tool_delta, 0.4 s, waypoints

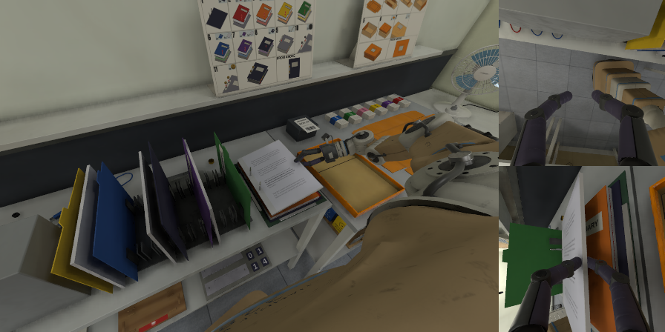R 195 527 533, -87 49 9, 50 85 15, 1, tips 0 -7 143, 0 10 146. L -508 257 -84, 0 100 0, 80 0 60, 30, tips 0 24 146, 0 -23 147. Base. Head -37 46. Camera 604, 0 72 69, 100 0 0

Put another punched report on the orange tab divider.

R497527512490501494499t500516491i500468479 L500500500500500500501i500500500 B500500500 E501500
